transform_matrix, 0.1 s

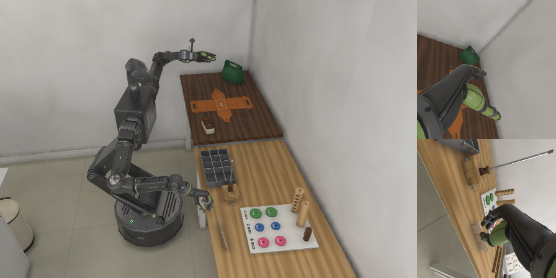R 496 -534 97, 37 -44 -81, 82 57 6, 13, tips 15 33 124, 24 61 126, 7 60 125, -9 40 66, -21 39 60. L 439 472 453, 97 3 -24, 10 -97 24, 96, tips 15 12 123, 21 -106 124, 4 -106 125, -13 -107 122, -28 -104 102. Base. Camera 618 -1647 1441, -8 78 -62, 99 10 1
right matrix: -0.440 0.816 0.374 0.496 0.688 0.575 -0.444 -0.534 -0.577 0.062 -0.814 0.097; gripper: 0.013; thumb: 0.015 0.033 0.124; index: 0.024 0.061 0.126; middle: 0.007 0.060 0.125; ring: -0.009 0.040 0.066; little: -0.021 0.039 0.060
left matrix: 0.227 0.095 0.969 0.439 0.256 -0.966 0.035 0.472 0.939 0.241 -0.244 0.453; gripper: 0.096; thumb: 0.015 0.012 0.123; index: 0.021 -0.106 0.124; middle: 0.004 -0.106 0.125; ring: -0.013 -0.107 0.122; little: -0.028 -0.104 0.102
base: 0.000 0.000 0.000

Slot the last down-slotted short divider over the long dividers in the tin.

right matrix: -0.350 0.880 0.322 0.529 0.732 0.471 -0.492 -0.575 -0.584 0.063 -0.809 0.096; index: 0.024 0.061 0.125; little: -0.021 0.040 0.059
left matrix: 0.227 0.095 0.969 0.439 0.256 -0.966 0.035 0.472 0.939 0.241 -0.244 0.452
